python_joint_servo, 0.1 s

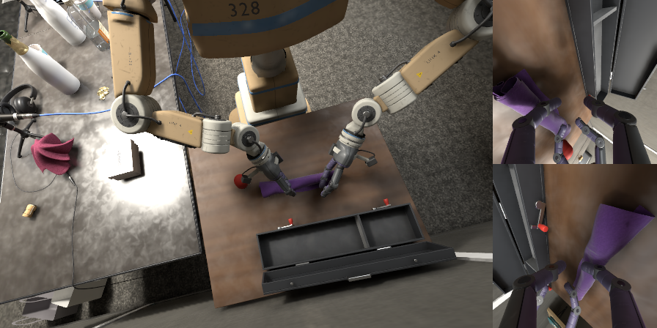R joints 57 24 -82 94 -36 -40 -66, 468 -44 45, 49 40 -77, -81 -10 -57, 22, tips 0 -22 146, 0 17 145. L joints 71 27 -111 94 -6 -29 -75, 496 49 61, 57 -53 -63, 64 -19 74, 34, tips 0 22 146, 0 -29 147. Torso joints 516. Base. Camera 629 -106 797, -33 -6 -94, 20 97 -14
right.servo_j([0.999, 0.416, -1.440, 1.636, -0.634, -0.702, -1.161])
right.gripper.move(0.022)
right.move_thumb(0.000, -0.022, 0.146)
right.move_index(0.000, 0.017, 0.145)
left.servo_j([1.248, 0.474, -1.933, 1.636, -0.101, -0.508, -1.310])
left.gripper.move(0.034)
left.move_thumb(0.000, 0.022, 0.146)
left.move_index(0.000, -0.029, 0.147)
torso.move(0.516)
base.move(0.000, 0.000, 0.000)

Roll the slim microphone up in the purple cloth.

right.servo_j([0.997, 0.416, -1.443, 1.634, -0.626, -0.703, -1.167])
right.gripper.move(0.028)
right.move_index(0.000, 0.023, 0.147)
left.servo_j([1.329, 0.430, -1.880, 1.606, -0.417, -0.392, -1.081])
left.gripper.move(0.027)
left.move_index(0.000, -0.021, 0.146)
